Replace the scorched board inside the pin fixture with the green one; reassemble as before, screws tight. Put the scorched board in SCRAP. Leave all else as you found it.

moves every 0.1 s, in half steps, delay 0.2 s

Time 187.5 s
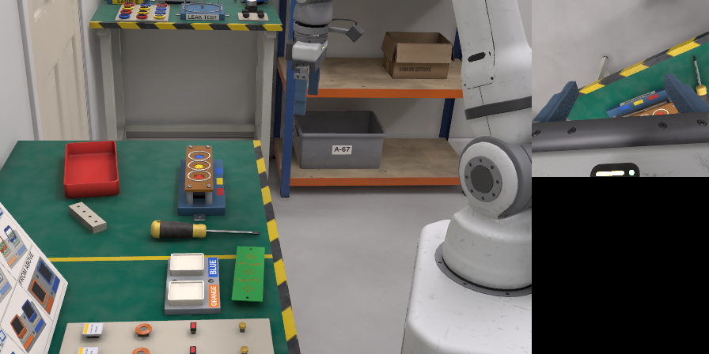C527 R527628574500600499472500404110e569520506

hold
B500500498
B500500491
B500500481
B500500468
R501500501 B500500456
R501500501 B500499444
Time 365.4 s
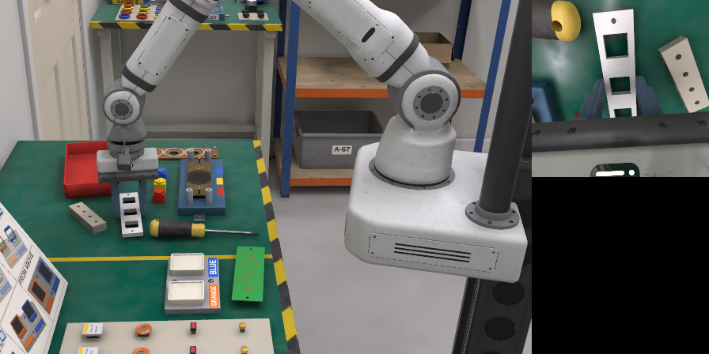C527 R442678543500600500402500479037e502545546

hold
R500500500500500500523
hold
hold
hold
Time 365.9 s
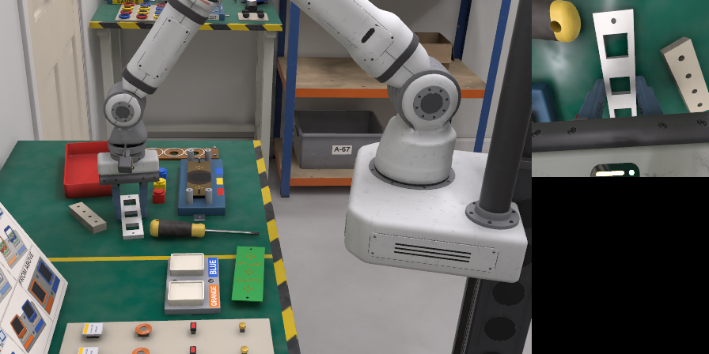C527 R443678543500600500402500479037e501546546

hold
hold
R500494500
R500466500
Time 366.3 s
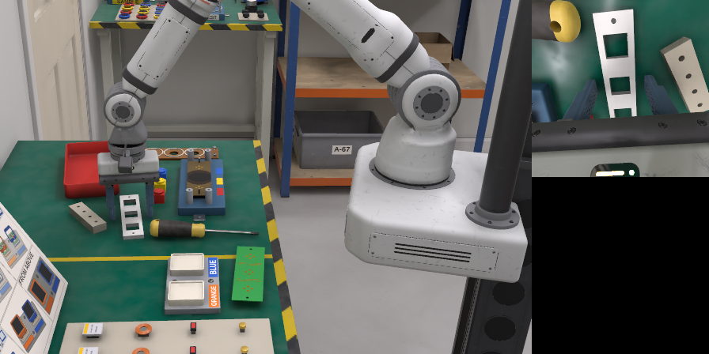C527 R443678543500600500402500479060e501546546

R501436502
R513414510
R525414524500502500500
R549444549500506500500
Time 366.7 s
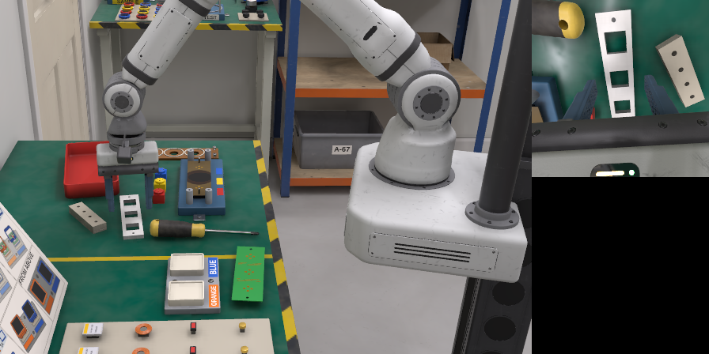C527 R443671543500600500402500479060e505542546

R567478570500510500500
R577496580500510500500
R579500579500510500500
R580500577500510500500
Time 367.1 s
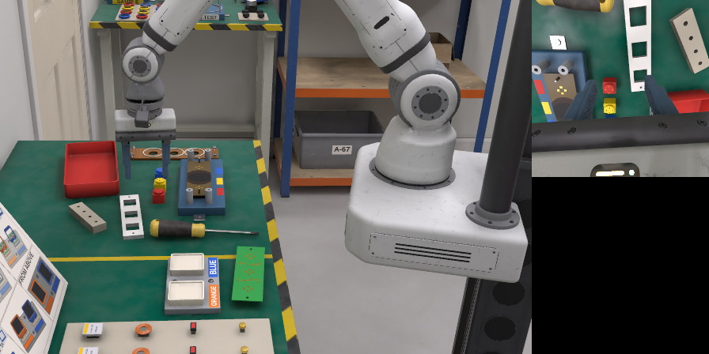C527 R452659553500600500401500483060e516531551

R576506575502510499500
R559532559502508499500
R536558538
R516564518500502497500
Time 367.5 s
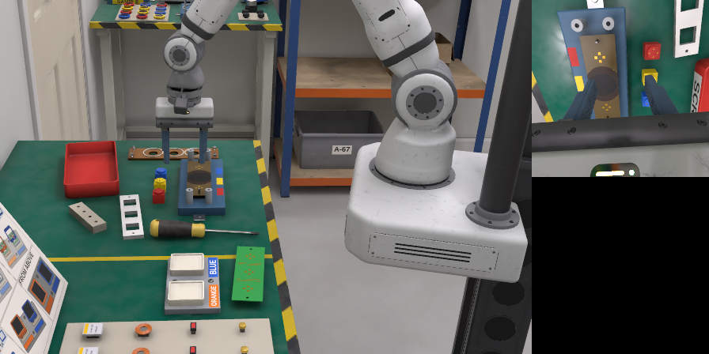C527 R469659569499600500400499490060e525526559

R505550506
R500526500
R499508498
hold
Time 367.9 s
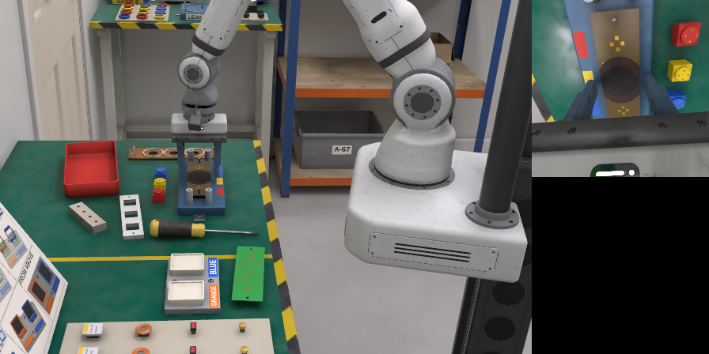C527 R474671575500600500400500493060e519531564

hold
R500500500500500500497
hold
hold
R500500500500500500497
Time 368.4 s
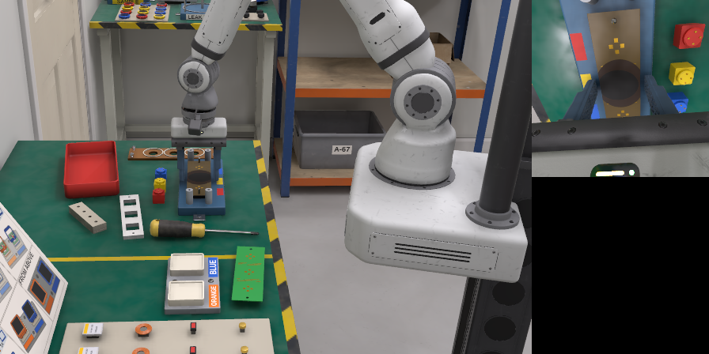C527 R473672574500600500400500493060e518531564

hold
R500500500500500500497
hold
R500498500500500500497
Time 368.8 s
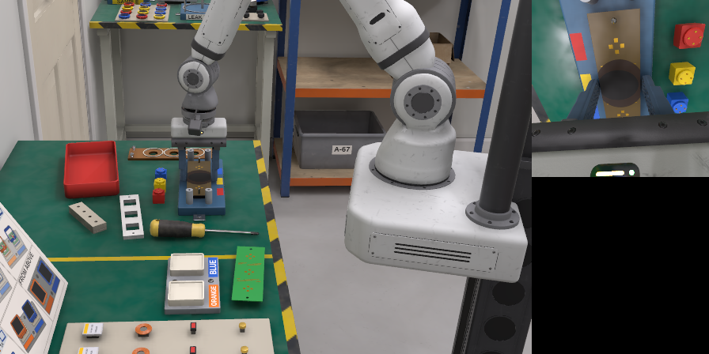C527 R473672575500600500400500493054e518531564

hold
R500500500500500500497
hold
hold
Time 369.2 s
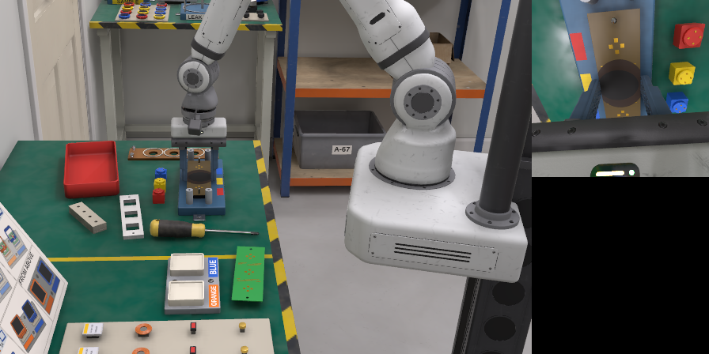C527 R473672575500600500400500493049e518531564

R500496500
R500476500
R497456500
R482440503
R463436507501498502500
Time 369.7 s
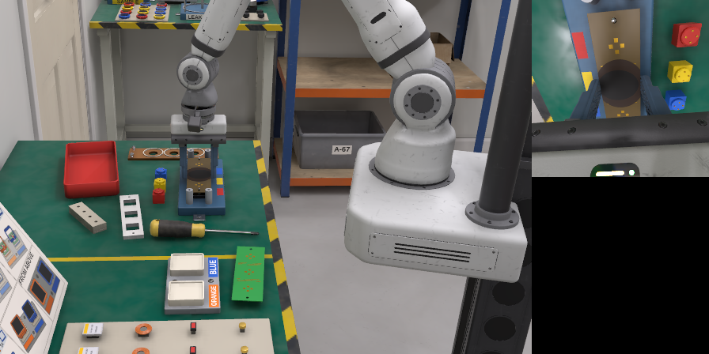C527 R473669575501600500400501493049e519530563

R436458515500496500500
R414484519500494500500
R401500521500494500500
R400500522500492500500
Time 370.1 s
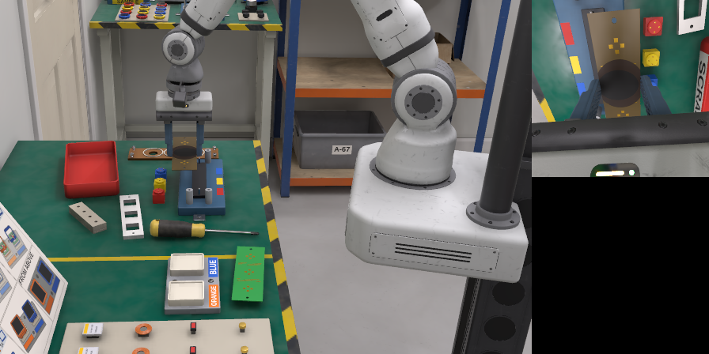C527 R463658577500600500400500491049e523527562

R401498521498492501500
R401500521498494501500
R401500521501494502500
R401500521501494502500
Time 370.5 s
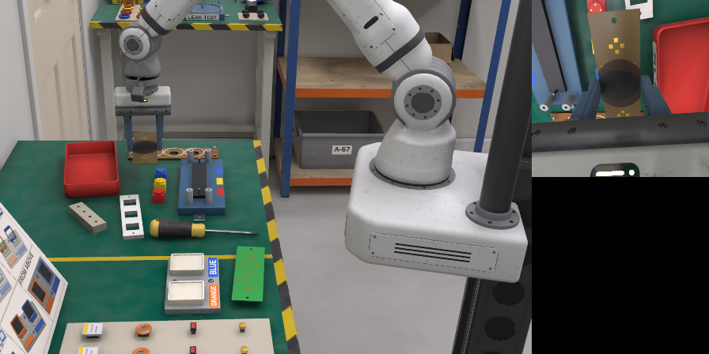C527 R442659581500600500401500485049e512536565

R404498522501494502500
R408502521501494502500
R435516513
R466530508500498500500
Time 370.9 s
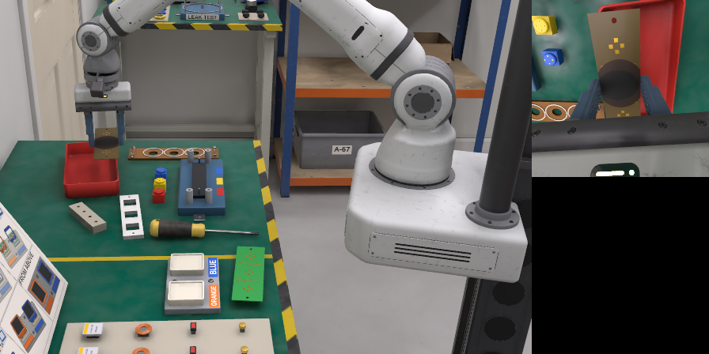C527 R421659586500600500402500481049e501549567

R488522504498498501500
R497508502
hold
hold
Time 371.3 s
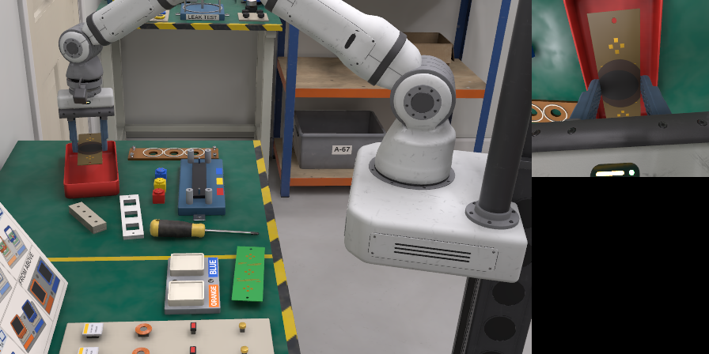C527 R414663588500600500402500479049e494559569

R500518500
R500538500
R499552498
R499550498
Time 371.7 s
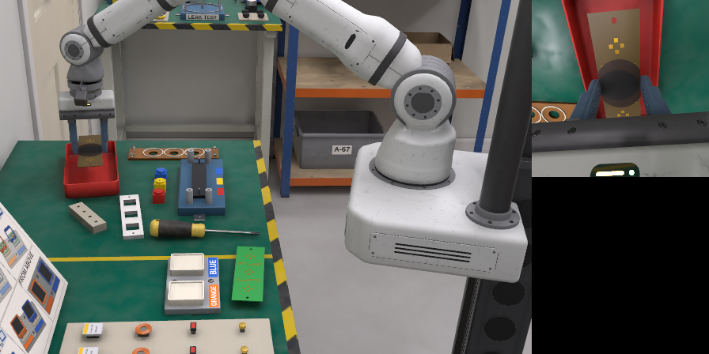C527 R414666588500600500402500479049e494560569

R502540499
R503530500
R500516500
R500506500
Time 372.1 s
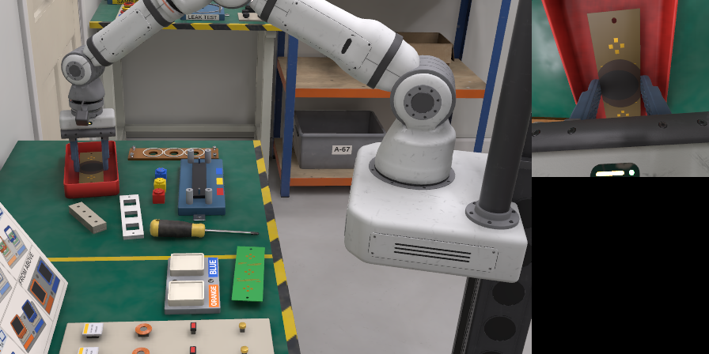C527 R414676587500600500402500479049e491565570

hold
hold
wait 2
R500498500502500499511
hold
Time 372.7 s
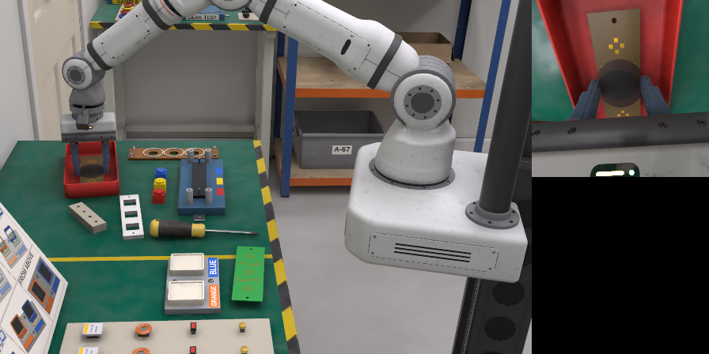C527 R414677587500600500402500479049e490566570

R500500500
hold
hold
hold
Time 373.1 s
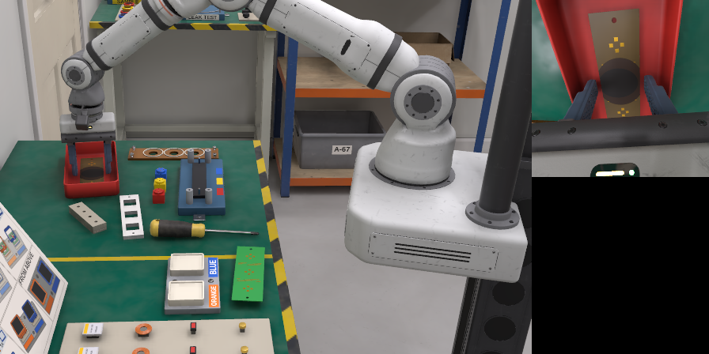C527 R414677587500600500402500479060e490566570

R500482500
R500454500
R506428495
R516414485
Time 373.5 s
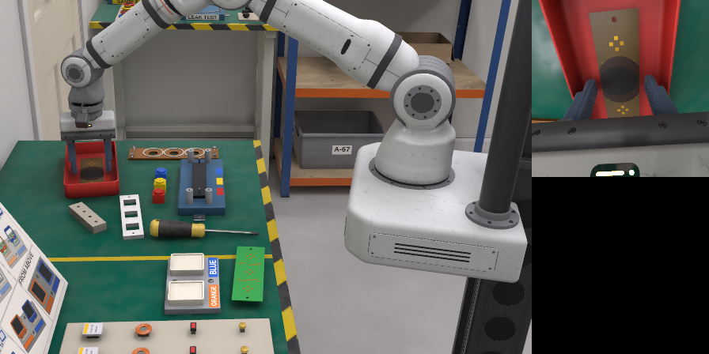C527 R414675588500600500402500479060e491566570

R532428466500502500500
R553460443500504500500
R568488427500506500500
R571498422500506500500
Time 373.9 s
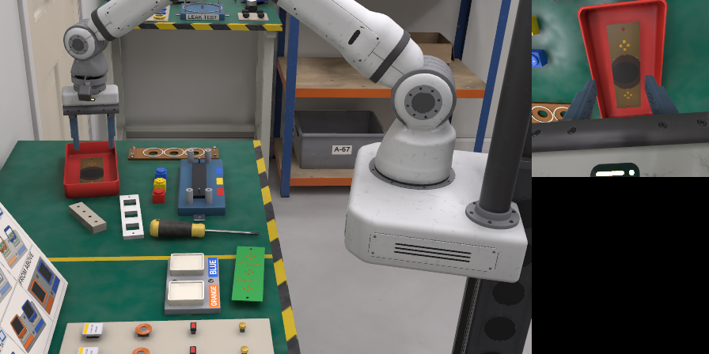C527 R419659583500600501402500480060e497554567

R571500422500506500500
R573500423499506498500
R573500423499506498500
R571500422499506498500
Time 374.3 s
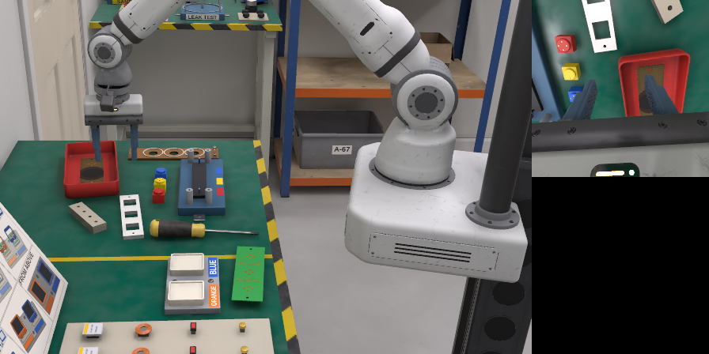C527 R434659566499600501401499484060e505542558

R571500422500506500500
R571500422500506500500
R573500423499506498500
R573500423499506498500
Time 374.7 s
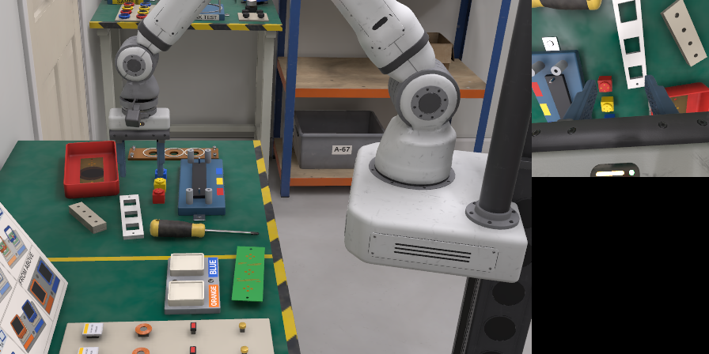C527 R449659549499600501401500489060e514533550

R571500422497506500500
R571500422498506501500
R573500423500506500500
R573500423499506498500
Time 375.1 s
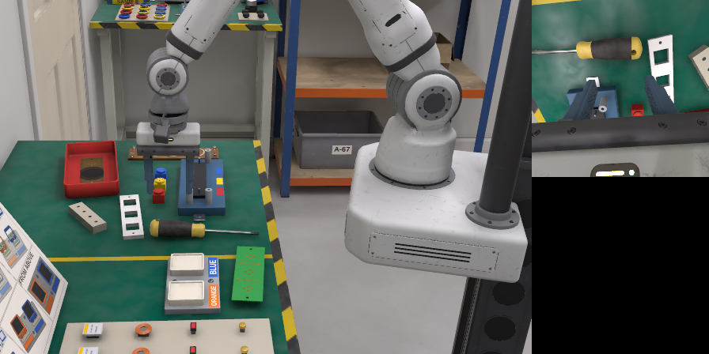C527 R465659533500600500400500493060e522527542

R571500422499506498500
R571500422499506498500
R571500422499506498500
R573500423499506498500
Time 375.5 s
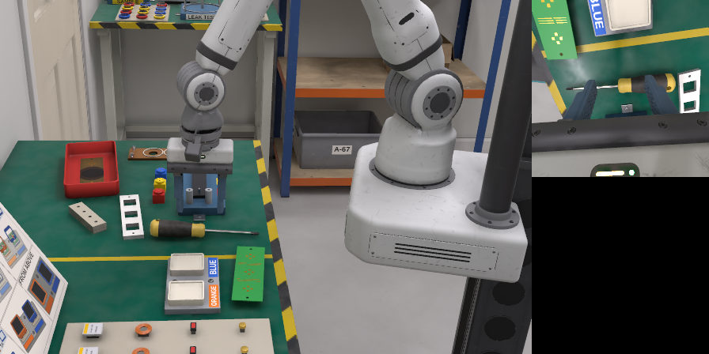C527 R480659516500600501400500498060e530523534

R571502425500506500500
R570504423500506500500
R555516439499504498500
R529538468
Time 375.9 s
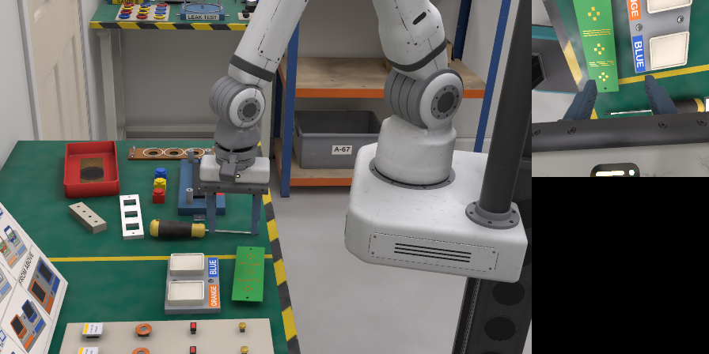C527 R495659500499600501400499503060e538521526

R510542490
R500522497
hold
hold
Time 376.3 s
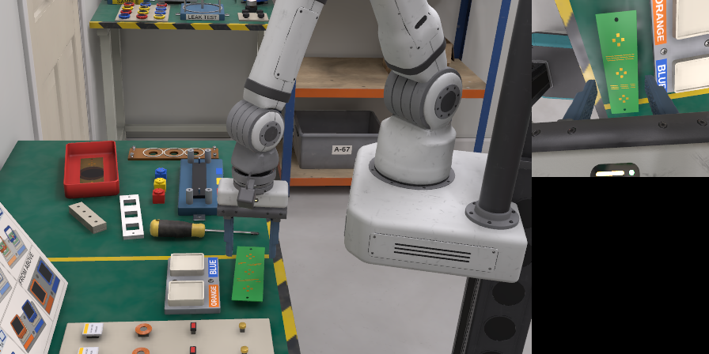C527 R501666493500600501400500504060e537524519

hold
hold
R498522501
R497544502
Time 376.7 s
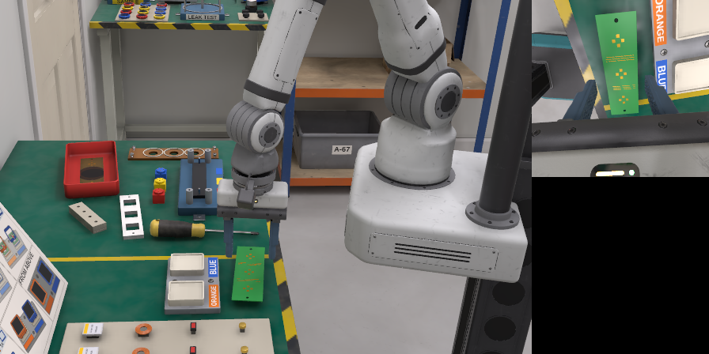C527 R501666493500600501400500504060e537524519

R497550502
R500538500
R503522500498500501500
R500508500
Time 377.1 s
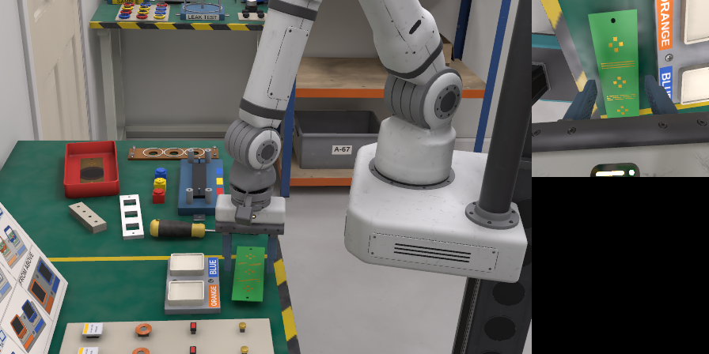C527 R501674494500600501400500504060e531528515

hold
hold
R500498500500500500497
hold
hold
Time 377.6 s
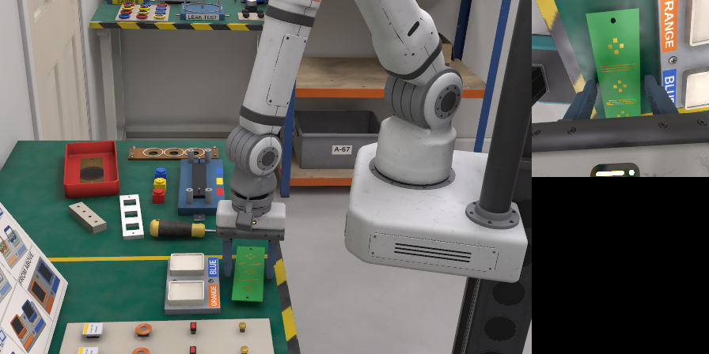C527 R501676494500600500400500504060e529530514

R500500500500500500497
hold
R500500500500500500497
hold
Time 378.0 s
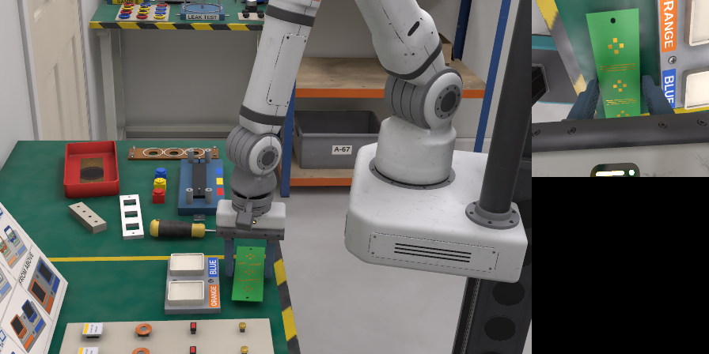C527 R501676494500600500400500504054e529530514

R502500499500500500497
hold
R500500500500500500497
hold
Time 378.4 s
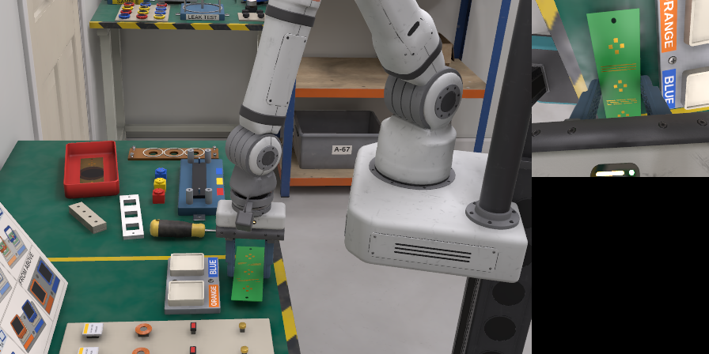C527 R501676494500600500400500504050e529530514

hold
R500494500
R500470500
R501442504
R496422518
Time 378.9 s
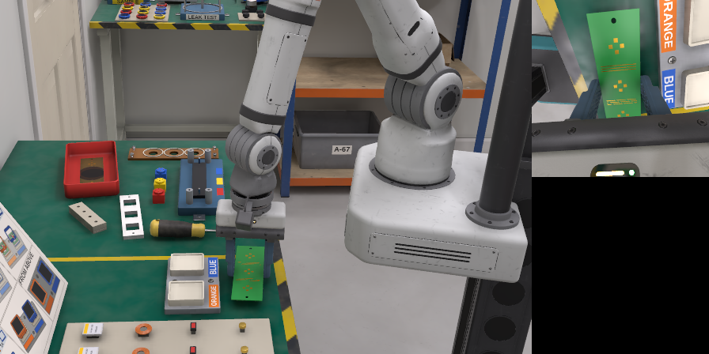C527 R501675494500600500400500504049e530530514

R487422537500498500500
R477450567
R468482591502496499500
R465500603
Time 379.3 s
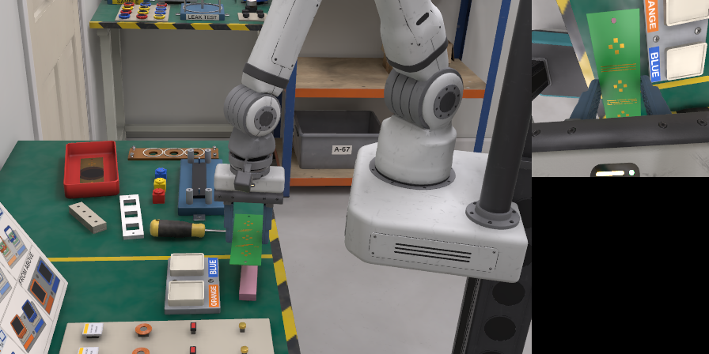C527 R499659499500600500400500503049e539521523

R466502605501496502500
R466500605501496502500
R463500605503496500500
R463502605502496499500
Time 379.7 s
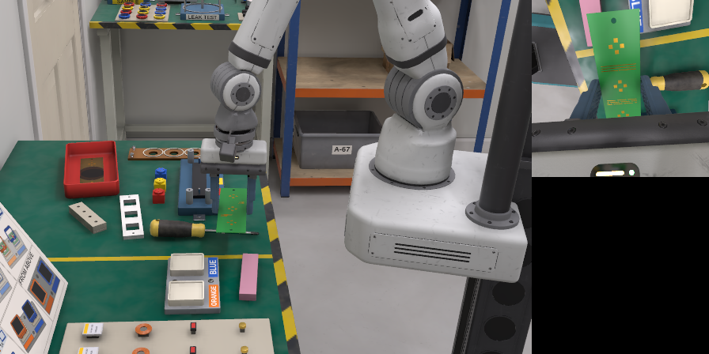C527 R492659521500600500400500500049e538519535

R463502605500496500500
R464500606501496502500
R464500606503496500500
R463500605503496500500
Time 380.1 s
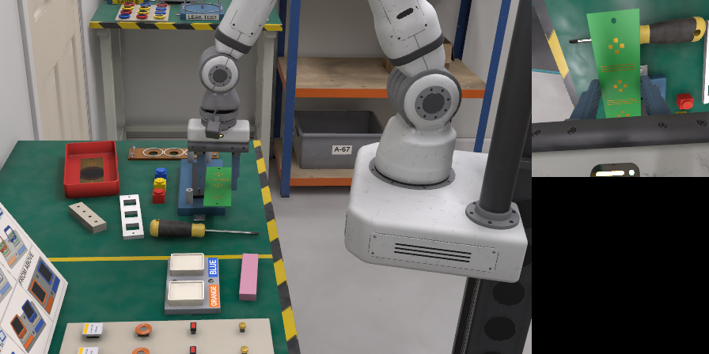C527 R484659543500600499400500498049e534520545

R463502605503496500500
R467510599501496502500
R470520587500496500500
R481538554
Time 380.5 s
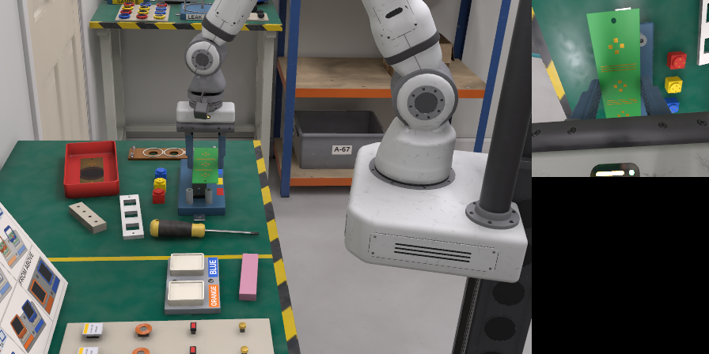C527 R477659565500600500400500495049e530522556

R492548519
R498534501
hold
R500500500501500502500
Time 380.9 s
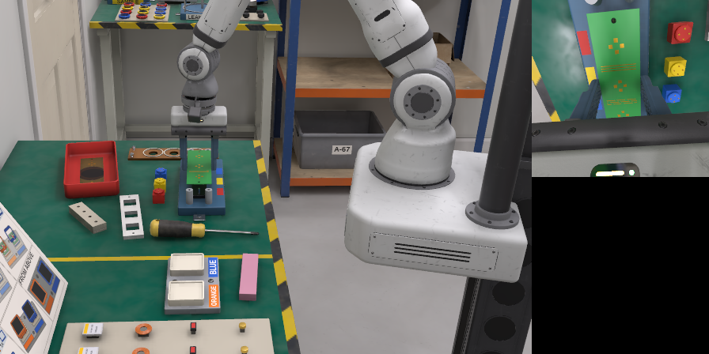C527 R474667574500600500400500493049e522528563

hold
hold
hold
hold
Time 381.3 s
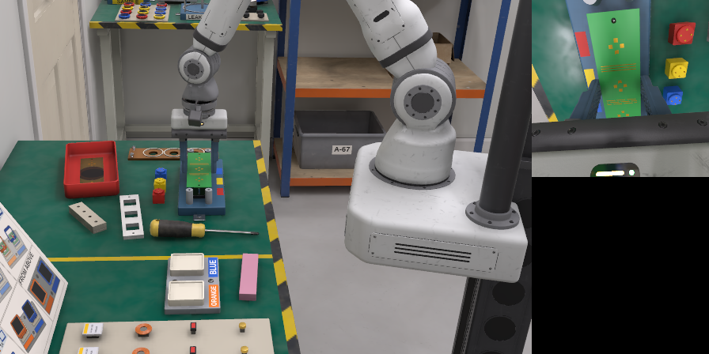C527 R474667574500600500400500493049e521528563

R500500500
R500504500
R500508500
R500510500
R500510500
R500510500
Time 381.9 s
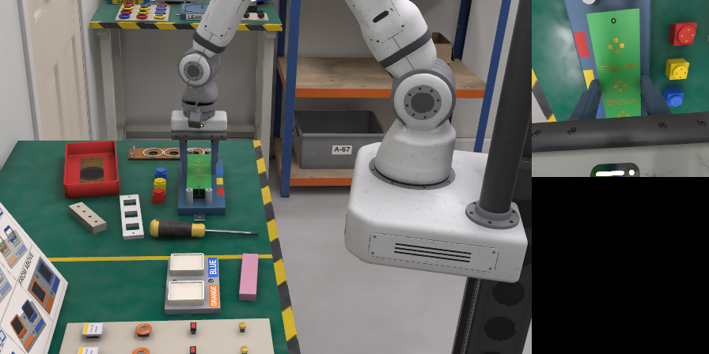C527 R473668574500600500400500493049e521529563

R500510500
R500510500
R500510500
R500510500
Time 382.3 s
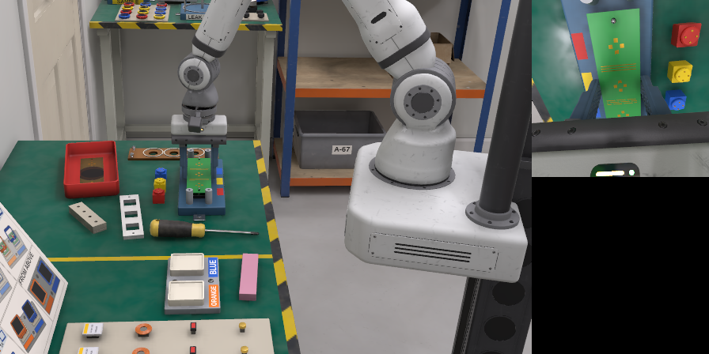C527 R473671574500600500400500493049e519530563

R500508500
R500504500
R500504500
hold
hold
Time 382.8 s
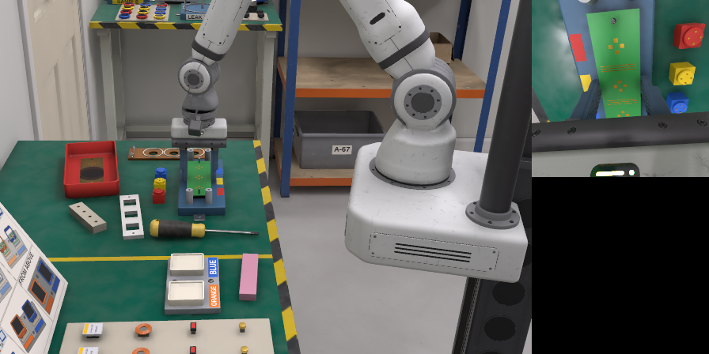C527 R473672574500600500400500493049e518531564

R500500500
hold
hold
hold
R500500500500500500508
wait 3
R500488500
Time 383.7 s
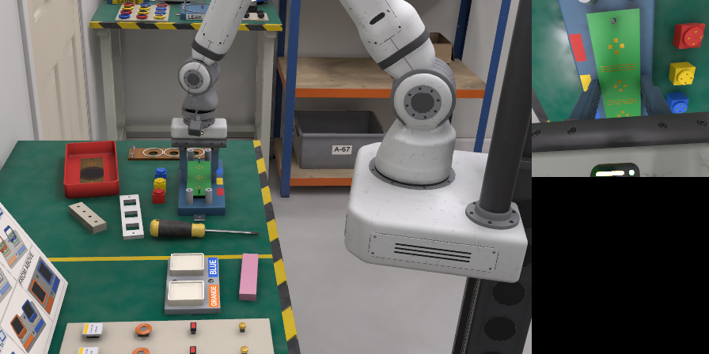C527 R473672574500600500400500493055e518531564

R500460500
R493438490
R472436469500496500500
R448452447500492500500
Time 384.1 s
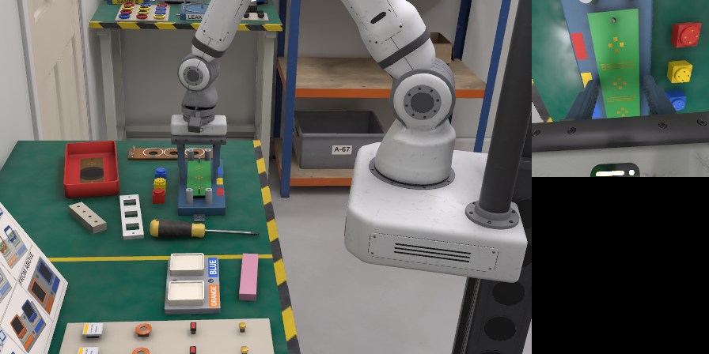C527 R473669574500600500400500493057e520529563

R431476431500490500500
R425494423500490500500
R421500421500490500500
R421504421500490500500
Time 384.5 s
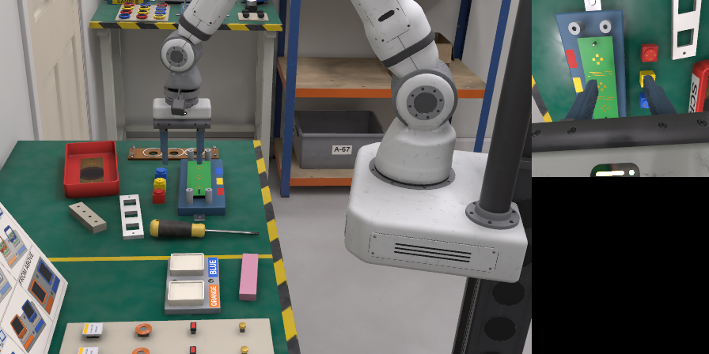C527 R464659565500600500401500489057e522527557

R424510425500490500500
R438522437498492501500
R467542465
R490548490
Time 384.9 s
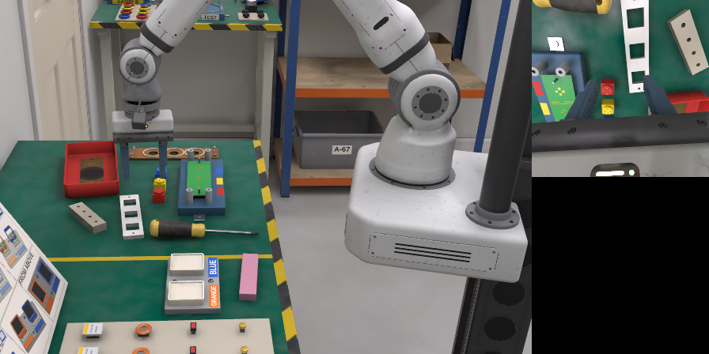C527 R447660548500600501402500481057e513534548

R500528500
R500506500
R500500500500500500500
R500500500
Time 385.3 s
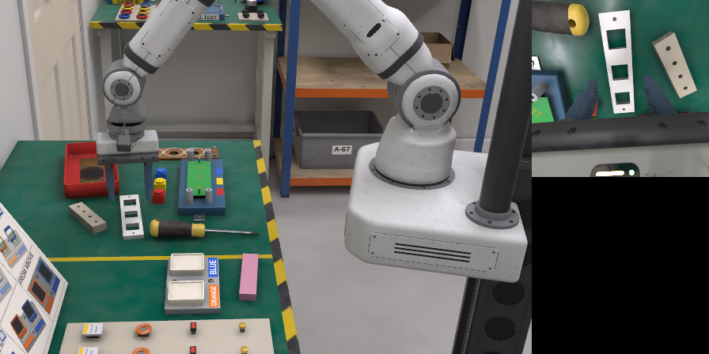C527 R443668543500600500402500480057e507540546

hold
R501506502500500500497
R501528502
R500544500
